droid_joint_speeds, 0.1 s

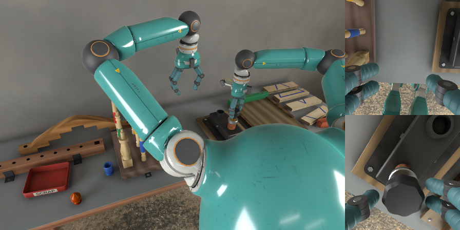R joints 126 55 -79 109 -75 88 -60, 452 -60 155, 0 0 -100, 79 -62 0, 52, tips 0 -35 145, 12 34 146, -12 34 147. L joints 154 74 -94 109 -55 94 -11, 431 158 298, 1 -1 -100, 23 -97 1, 54, tips 0 36 146, 12 -35 147, -12 -35 147. Torso joints 365. Base. Camera -301 307 742, 79 -10 -61, -13 -99 0

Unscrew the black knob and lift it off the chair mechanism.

[0.18, 0.02, -0.27, 0.00, 0.10, -0.19, 1.97, 0.58, 0.000, 0.000, 0.000, 0.000, 0.000, 0.000, 0.000, 0.000, 0.000, -0.02, 0.00, -0.01, 0.02, -0.01, -0.03, 0.00, 0.57, 0.000, 0.000, 0.000, 0.000, 0.000, 0.000, 0.000, 0.000, 0.000, 0.009, 0.000, 0.000, 0.00]
